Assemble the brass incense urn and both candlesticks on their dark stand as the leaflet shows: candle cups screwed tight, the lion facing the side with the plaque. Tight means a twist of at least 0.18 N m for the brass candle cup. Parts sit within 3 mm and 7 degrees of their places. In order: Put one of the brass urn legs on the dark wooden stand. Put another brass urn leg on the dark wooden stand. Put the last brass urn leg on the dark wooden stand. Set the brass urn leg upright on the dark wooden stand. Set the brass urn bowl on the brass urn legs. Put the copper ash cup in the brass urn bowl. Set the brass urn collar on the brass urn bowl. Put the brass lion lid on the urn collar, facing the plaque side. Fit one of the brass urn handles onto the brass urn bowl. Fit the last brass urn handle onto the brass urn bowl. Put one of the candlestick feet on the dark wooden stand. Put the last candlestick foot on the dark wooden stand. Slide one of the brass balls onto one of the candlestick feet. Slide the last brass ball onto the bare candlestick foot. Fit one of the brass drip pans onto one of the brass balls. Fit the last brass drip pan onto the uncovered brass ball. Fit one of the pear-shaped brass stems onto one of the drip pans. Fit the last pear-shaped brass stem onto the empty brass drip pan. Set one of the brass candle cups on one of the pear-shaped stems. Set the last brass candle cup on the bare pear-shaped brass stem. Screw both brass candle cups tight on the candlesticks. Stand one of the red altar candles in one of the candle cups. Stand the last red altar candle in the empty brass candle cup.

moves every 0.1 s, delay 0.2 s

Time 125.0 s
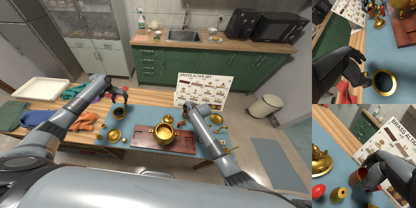C553 R560670362499600508487491599046t516512624i526574625m506575625r487541558e577619245 L433654373485599493409483463063t516493623i527414625m506414625r484413621e401593284

R499479499500501500500
R499465498500503500500
R497454496500504500500
R491448491499504500500
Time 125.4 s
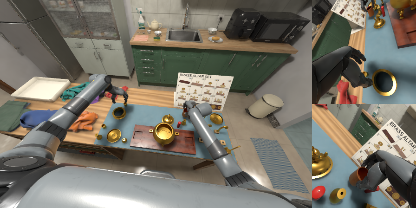C553 R559661361499600509489491599046t516512624i526574625m506575625r487542557e577619245 L433654373485599493409483463063t516493623i527414625m506414625r484413621e401593284

R485449485499504500500
R477456477499504500500
R469465470499503500500
R464474465499504500500
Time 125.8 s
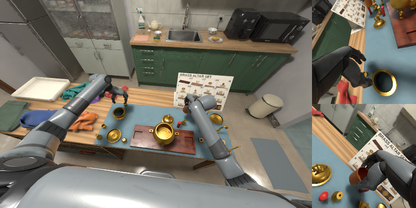C553 R554642357499600508495492599046t516512624i526574625m506575625r487542557e575619243 L433654373485599493409483463063t516493623i527414625m506414625r484413621e401593284

R461481461499504500500
R460485459499504500500
R459488459499504500500e490503483
R459489459499504500500e499501489
